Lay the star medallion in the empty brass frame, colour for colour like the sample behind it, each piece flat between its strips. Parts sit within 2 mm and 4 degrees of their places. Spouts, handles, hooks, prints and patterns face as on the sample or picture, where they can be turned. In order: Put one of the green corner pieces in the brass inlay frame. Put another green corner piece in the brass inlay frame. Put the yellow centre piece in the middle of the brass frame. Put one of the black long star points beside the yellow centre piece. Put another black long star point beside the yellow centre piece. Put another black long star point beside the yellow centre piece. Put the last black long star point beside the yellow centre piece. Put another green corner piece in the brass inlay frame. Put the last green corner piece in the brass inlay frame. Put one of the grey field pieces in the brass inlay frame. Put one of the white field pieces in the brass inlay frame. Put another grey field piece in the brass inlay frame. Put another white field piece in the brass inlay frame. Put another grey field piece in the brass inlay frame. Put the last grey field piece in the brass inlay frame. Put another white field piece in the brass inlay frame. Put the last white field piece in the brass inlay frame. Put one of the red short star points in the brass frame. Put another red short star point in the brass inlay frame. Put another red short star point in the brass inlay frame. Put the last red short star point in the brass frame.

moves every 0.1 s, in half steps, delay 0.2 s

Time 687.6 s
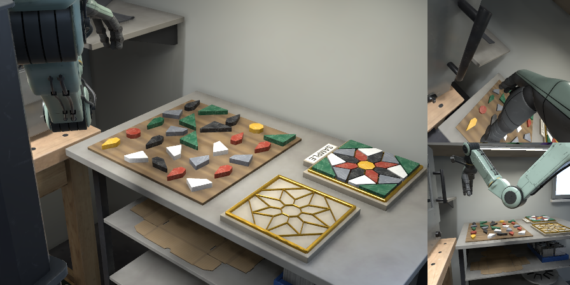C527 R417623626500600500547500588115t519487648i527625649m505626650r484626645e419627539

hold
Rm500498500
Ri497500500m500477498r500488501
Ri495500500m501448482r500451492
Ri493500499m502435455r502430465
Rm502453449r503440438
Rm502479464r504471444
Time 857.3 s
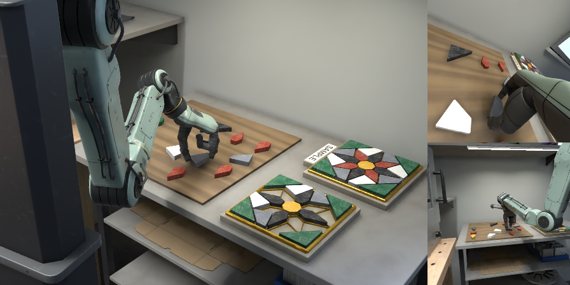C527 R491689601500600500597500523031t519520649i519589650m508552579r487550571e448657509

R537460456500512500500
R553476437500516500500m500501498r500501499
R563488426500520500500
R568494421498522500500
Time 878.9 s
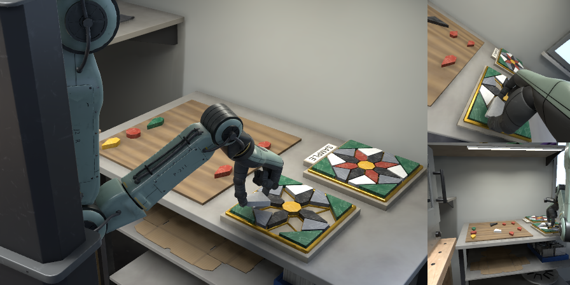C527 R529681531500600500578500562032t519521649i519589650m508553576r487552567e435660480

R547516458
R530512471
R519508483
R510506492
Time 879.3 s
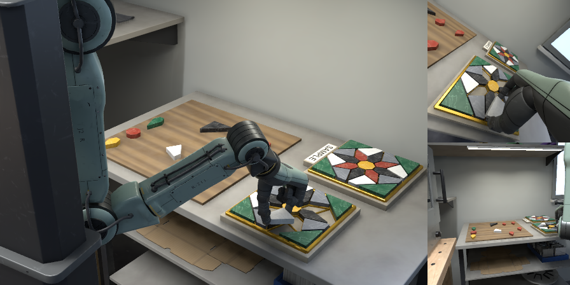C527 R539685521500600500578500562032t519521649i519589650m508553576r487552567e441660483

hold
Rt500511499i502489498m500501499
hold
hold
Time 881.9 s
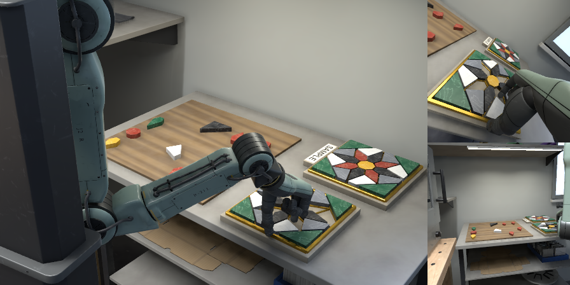C527 R541690520500600500578500563043t519513649i520598650m508553581r487549572e440660483

Rm500500504r500500503
hold
R498496500r500500501
R498486500r500500501
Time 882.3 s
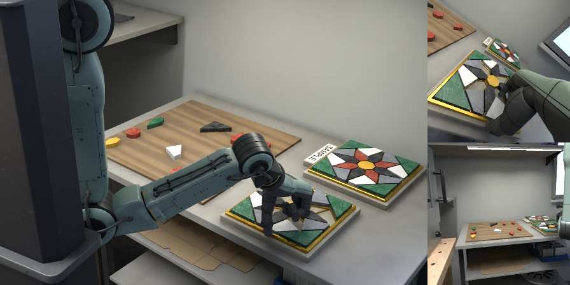C527 R541690520500600500578500563044t520512649i520599650m508552589r487549579e440660483

R500476500
R499464504500498500500
R492456511500494500500
R481460527498488500500
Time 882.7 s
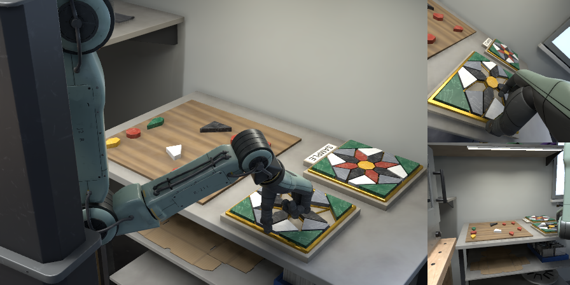C527 R540685520500600500577500563044t520512649i520599650m508552589r487549580e442660483

R467468545496480497500
R456478561495472495500
R446488571495468495500
R443496577497466495500
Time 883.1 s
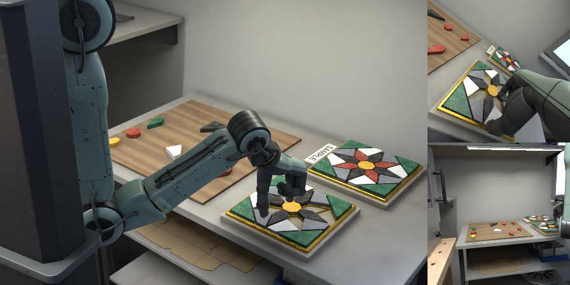C527 R534677529503600497567500574044t520513649i520599650m508552589r487549580e443660483

R443500577497466495500
R443500575497466493500
R443500575499466494500
R443502577499466494500
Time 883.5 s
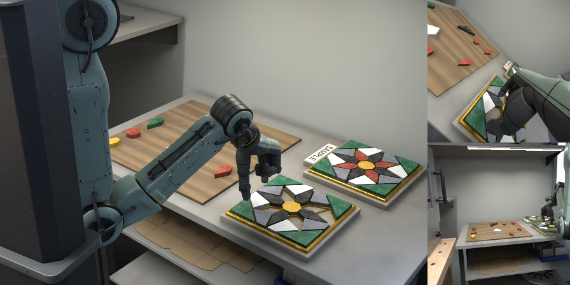C527 R521677546509599495546500589044t520513649i520599650m508552589r487549580e441660482

R443502577499466494500
R443500575499466494500
R443500575499466494500
R443500575501466494500
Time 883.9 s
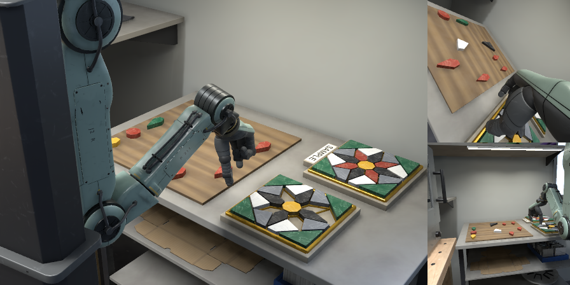C527 R510677561515599495525501597044t520513649i520599650m508552589r487549580e443660483

R443502575501466494500
R443502575501466494500
R443500575503464494500
R444504573503464494500
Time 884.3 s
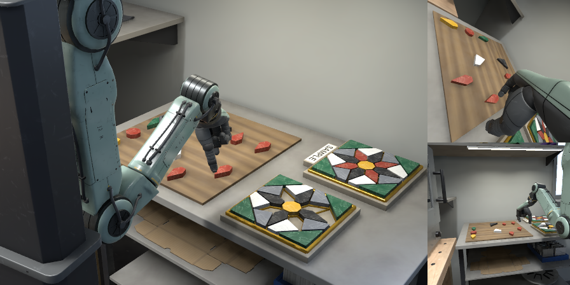C527 R498677577522598499500501600044t520513649i520599650m508552589r487549580e446660487

R446508573503466493500
R445516575503466493500
R446522573505466495500
R448528570505468495500
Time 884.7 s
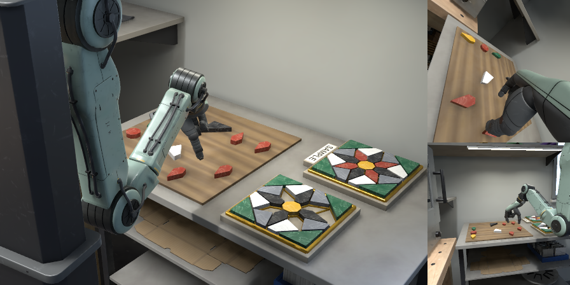C527 R486678594527596507473501596044t520513649i520599650m508552589r487549580e449659494

R454532563505470495500
R462528552505476497500
R470524539504482499500
R481518527502488498500
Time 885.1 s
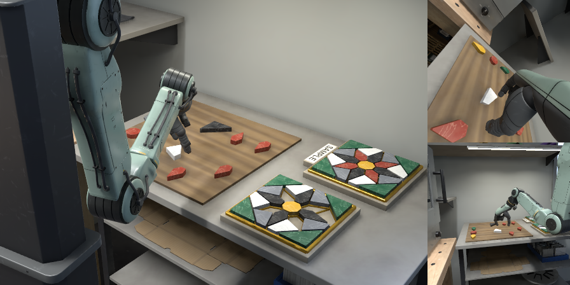C527 R474684608529595515452501588044t520513649i520599650m508552589r487549580e450658501

R491514515502492498500
R497508506
hold
hold
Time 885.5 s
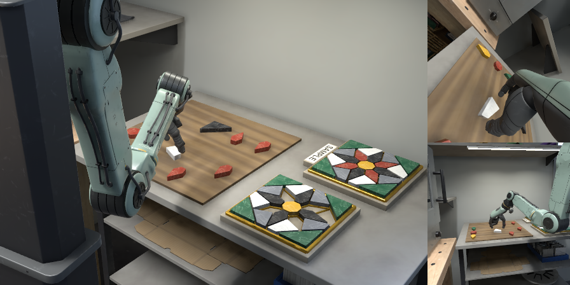C527 R471688614529594519445500583044t520513649i520599650m508552589r487549580e450658502

hold
hold
R500514498t500503500i500498500
R500526498500500502500t500504500i500496500
R500526498t500504500
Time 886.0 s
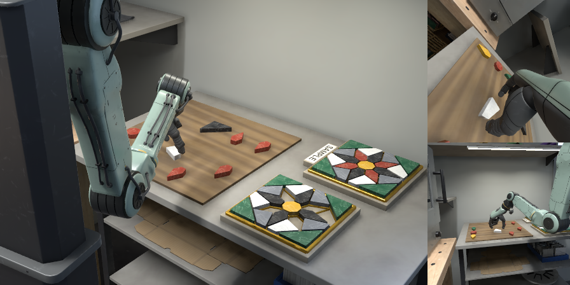C527 R471689614529594519445500583043t520513649i520599650m508552589r487549580e450658502

R500520500t500504500i500496500
R500510500t500504500i500495500
Rt500504500i500495500
Rt500504500i500494500
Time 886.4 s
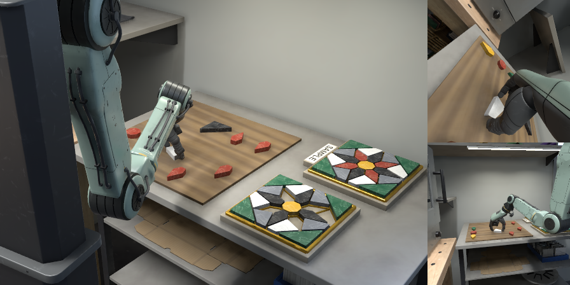C527 R471693614528594519445500583036t520518649i520594650m508552589r487549580e450658501

R500500500t500504500i500494500
Rt500502499i500496499
Rt500506499i501493499m500500498r500500498
Rt501510498i502490498m500500496r500500496
Ri501491499
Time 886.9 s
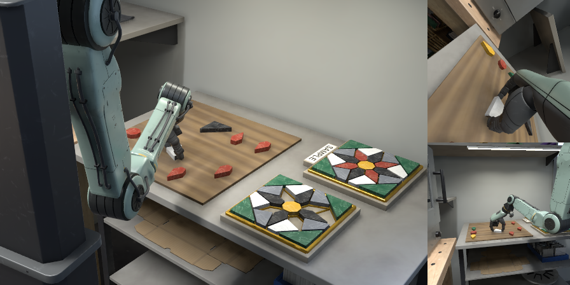C527 R471693613528594519445500583032t520519649i520589650m508552588r487549579e450658501

Rt501512498i501489498m500500496r500500496
Rm500500496r500500497
R500496500t500511499m500500496r500500497
R500486500m500500496r500501497
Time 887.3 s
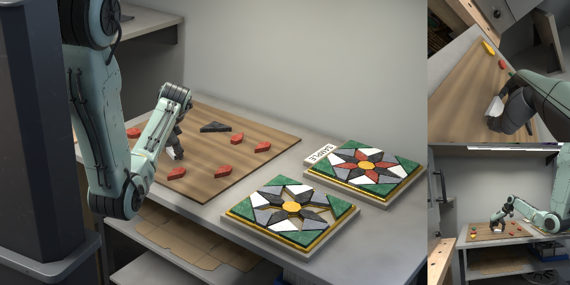C527 R471693613528594519445500583031t520520648i520589650m508552583r487549574e450658501

R500470500
R505456497m500500496r500501497
R512448490
R527452477m500501497r500501497
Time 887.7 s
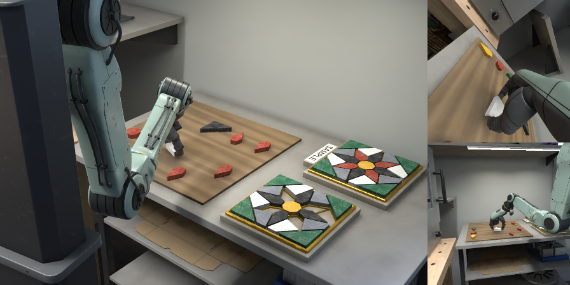C527 R471687613528594519445500583031t520520649i520589650m508552579r487550571e450658502

R544460461
R561474446498498500500
R573486438m500501499r500501499
R577496435
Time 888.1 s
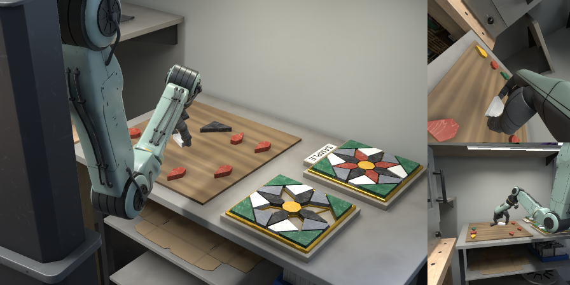C527 R480679605528594519444500583032t520520649i520589650m508553576r487551568e452658501

R579500436500498500500
R580502434
R578502433
R578500433498498500500
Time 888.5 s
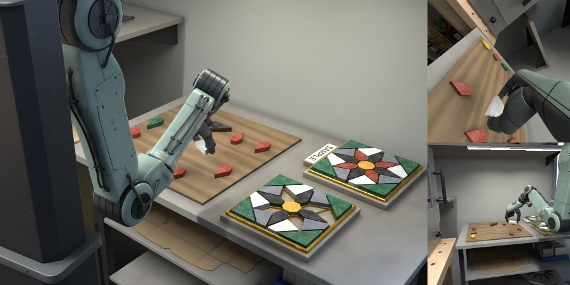C527 R497678591527594520443499582032t520520649i520589650m508554575r487552568e454659496

R578500433
R579502436498498498500
R579502436
R578500433
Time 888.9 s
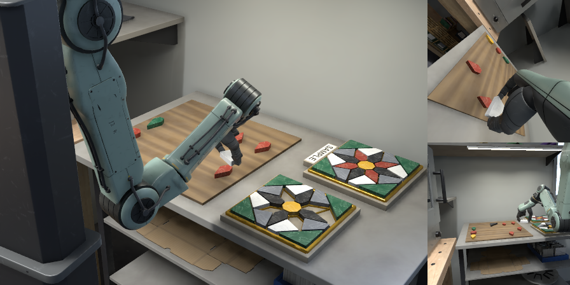C527 R517678575527594521441499581032t520520649i520589650m508554575r487552568e459658495

R578500433498498500500
R579500436
R579502436
R577504435498498500500
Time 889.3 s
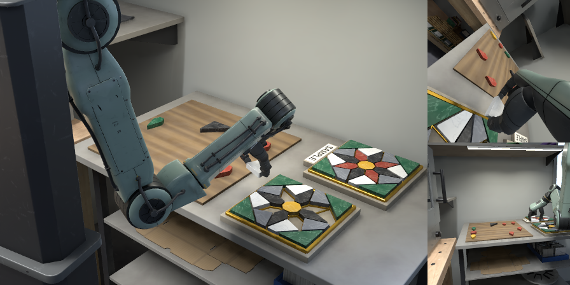C527 R534678560527594521440499580032t520520649i520589650m508554575r487552568e467657494

R577504435
R577508435
R575514435498498500500
R573518438
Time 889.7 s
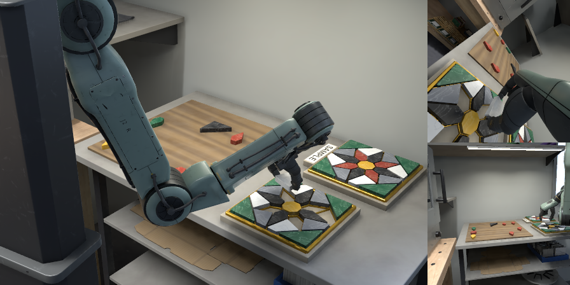C527 R549679547526594522439499580032t520520649i520589650m508554575r487552568e478654493

R565520445
R553518455498500498500
R539514465
R525510476
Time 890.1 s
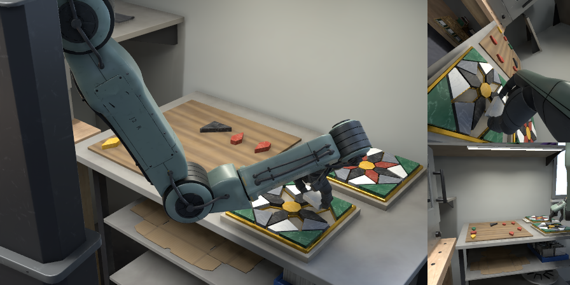C527 R563684535526594522438499579032t520520649i520589650m508554575r487552568e489649490

R514508488498500500500
R507504495
hold
hold
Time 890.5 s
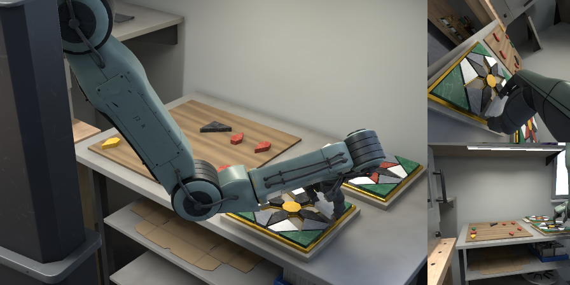C527 R568686532526594521438499579032t520520649i520589650m508554575r487552568e492648489

hold
hold
R500506500
R498512500
R498514500500498498500
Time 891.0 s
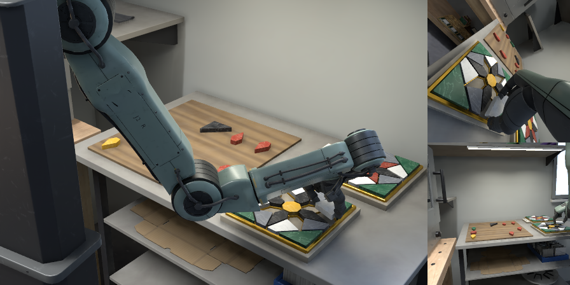C527 R568686532527594521438500579032t520520649i520589650m508554575r487552568e492648489

R500514500
R500512500500500500500
R500508500
hold
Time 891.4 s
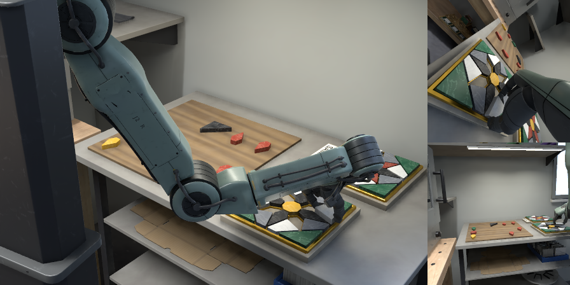C527 R567689531527594521438500578032t520520649i520589650m508554575r487552568e491648489

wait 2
R498500502t501506499i501495499
Rt499500500i500499500
R500500500t500499500i500501500
Rt500499500
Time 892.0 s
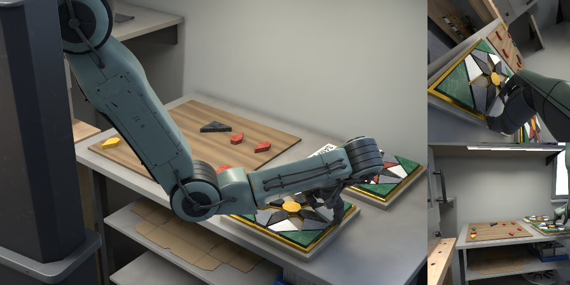C527 R567690532527594521438500578033t520520649i520589650m508554575r487552568e491649489

Rt500499500i500501500
Rt500499500i500501500
Rt500495500i500505500m500500501r500500501
Rt500496500i500506500m500499506r500498505
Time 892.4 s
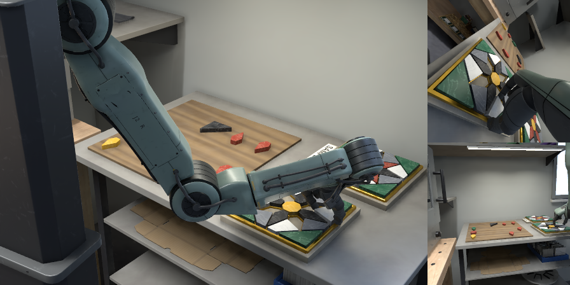C527 R567690532527594521438500578035t519518649i520591650m508554575r487552568e491648489

Rt500498500m500499507r500499506
Rm500500507r500499506
Rm500500507r500499506
Rm500500506r500499505
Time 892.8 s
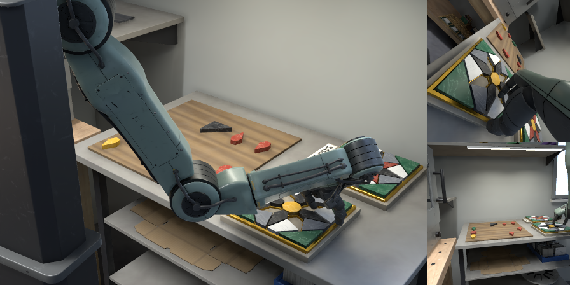C527 R567690532527594521438500578041t519515649i519597650m508553581r487550573e491648489

R500492500m500499505r500499504
R500482500
R500472500
R500464500r500500501
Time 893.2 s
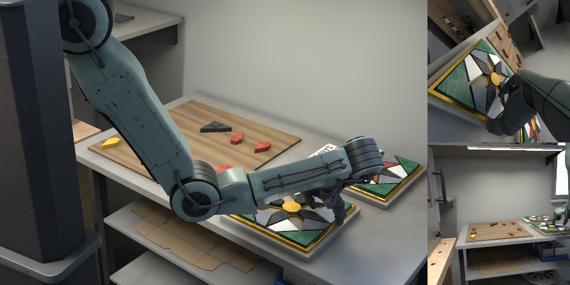C527 R567688532527594521438500578040t519515649i519597650m508552589r487549579e491648489

R500468500
hold
R500498500
hold
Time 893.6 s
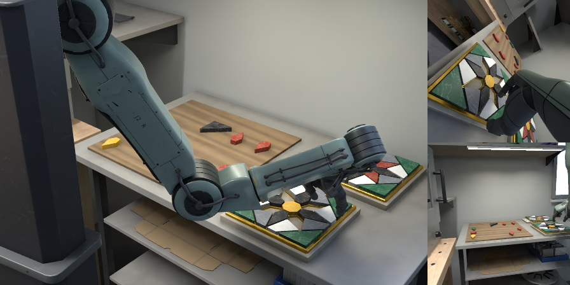C527 R567682532527594521438500578040t519515649i519597650m508552589r487549580e492648489

hold
Rt500499500i500502500
Rt500493501i500509501
Rt500484501i500516501
Rt500477500i500523499
